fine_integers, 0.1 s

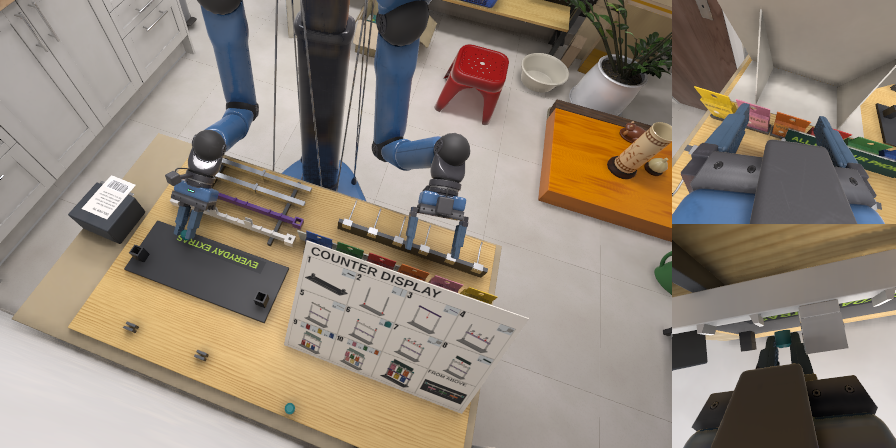R 551 -212 916, 81 -13 -58, 16 99 0, 21. L 516 380 1017, 86 0 -50, 0 -100 0, 94. Base. Camera 909 195 1763, -48 -4 -88, -19 98 5
55123,-21182,91617,1740,21791,-948,2064,51573,37967,101704,-27235,-14,-15649,9400,0,0,0

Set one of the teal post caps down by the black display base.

55122,-21285,90787,1644,21798,-899,0,51606,38004,101672,-27237,-19,-15646,9400,-12,-16,2
